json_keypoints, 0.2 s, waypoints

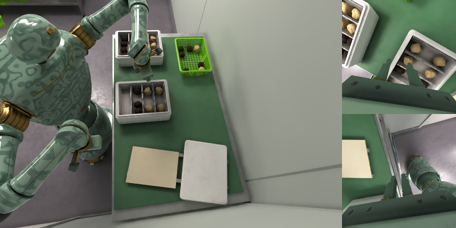R 426 -205 159, 1 0 -100, -87 -50 -1, 14. L 460 216 171, 1 22 -98, 71 -69 -15, 42. Base. Camera 720 -266 921, -8 41 -91, 92 38 9
{"right": {"points": [425.6, -205.8, 278.8, 441.0, -196.8, 158.9, 411.5, -213.9, 158.7]}, "left": {"points": [459.0, 189.8, 287.7, 481.8, 195.1, 166.0, 437.6, 237.7, 175.4]}, "base": [0.0, 0.0, 0.000]}

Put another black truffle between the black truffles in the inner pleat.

{"right": {"points": [425.5, -206.1, 278.2, 441.5, -196.4, 158.4, 412.1, -213.5, 157.9]}, "left": {"points": [554.5, 340.5, 288.8, 579.5, 340.8, 167.4, 521.2, 361.8, 171.3]}, "base": [-0.2, 0.1, 0.000]}
